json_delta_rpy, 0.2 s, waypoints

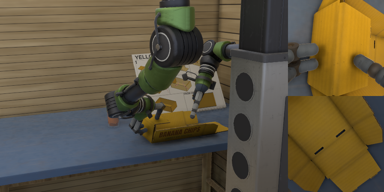R 440 -70 864, 22 20 -95, 82 -56 7, 126, tips 0 -103 127, 12 102 129, -12 102 129. L 423 119 836, 52 -46 -72, -1 -85 53, 46, tips 0 32 130, 12 -30 130, -12 -31 130. Base. Camera -761 614 1263, 90 -36 -24, -37 -93 -1

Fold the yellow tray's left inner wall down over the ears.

{"right": {"position": {"x": -11.4, "y": 27.1, "z": -6.9}, "rotation": {"roll": -6.3, "pitch": 0.7, "yaw": 25.8}, "thumb": {"thumb_x": 0.0, "thumb_y": 0.1, "thumb_z": 0.2}, "index": {"index_x": 0.0, "index_y": 0.3, "index_z": -0.3}, "middle": {"middle_x": 0.0, "middle_y": 0.3, "middle_z": -0.3}}, "left": {"position": {"x": 0.5, "y": 0.6, "z": -2.2}, "rotation": {"roll": -0.3, "pitch": 0.1, "yaw": 0.2}, "grip": 0.35, "thumb": {"thumb_x": 0.0, "thumb_y": -0.8, "thumb_z": 0.0}, "index": {"index_x": 0.0, "index_y": -0.3, "index_z": 0.1}, "middle": {"middle_x": 0.0, "middle_y": -0.6, "middle_z": 0.1}}, "base": {"forward": -0.4, "left": -0.2, "turn_left": 0.0}}
